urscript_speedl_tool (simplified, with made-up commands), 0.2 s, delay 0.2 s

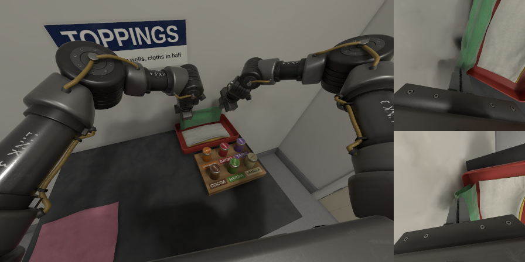R 137 429 608, -18 82 54, 25 57 -78, 3. L -73 429 539, -18 82 54, 25 57 -78, 3. Base. Head -9 46. Camera 568, 0 72 70, 100 0 0

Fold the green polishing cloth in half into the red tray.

right: speedl(in_tool([-0.004, 0.033, 0.010, -0.05, 0.00, 0.00]), a=5)
right: rq_move(255)
left: speedl(in_tool([-0.003, 0.033, 0.009, -0.02, -0.01, 0.01]), a=5)
left: rq_move(254)
set_base([0.000, 0.000, 0.00])
set_head([0.00, 0.00])
